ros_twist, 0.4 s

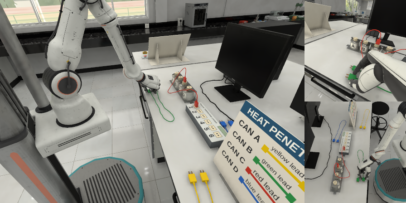R 562 169 29, 11 44 -89, 97 -26 -1, 7, tips 22 46 177, 22 86 178, 10 62 94, -14 58 83, -30 58 75. Camera 74 -687 590, 42 71 -56, 85 -53 -4

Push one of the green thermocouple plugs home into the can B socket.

twist: {linear: {x: -0.002, y: 0.000, z: 0.055}, angular: {x: 0.00, y: 0.00, z: 0.00}}
gripper: {position: 0.000}
thumb: {thumb_x: 0.001, thumb_y: -0.018, thumb_z: 0.007}
index: {index_x: -0.003, index_y: 0.017, index_z: 0.008}
middle: {middle_x: 0.000, middle_y: 0.005, middle_z: -0.007}
ring: {ring_x: -0.003, ring_y: 0.005, ring_z: -0.004}
little: {little_x: -0.001, little_y: 0.001, little_z: -0.004}
